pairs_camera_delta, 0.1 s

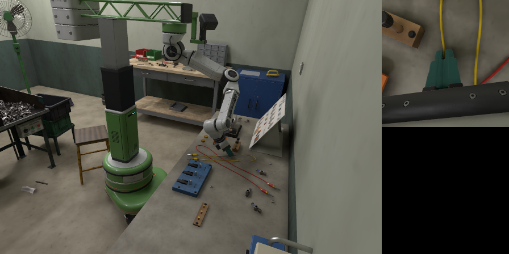R 228 153 1325, 52 70 49, 20 45 -87, 3. Base. Camera 742, 5 -89 -45

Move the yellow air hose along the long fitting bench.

position x=+0 y=+0 z=+0 rotation rx=-0.1 ry=+0.0 rz=+0.0 grip=-3 | base forward=+0 left=+0 turn_left=+0.0
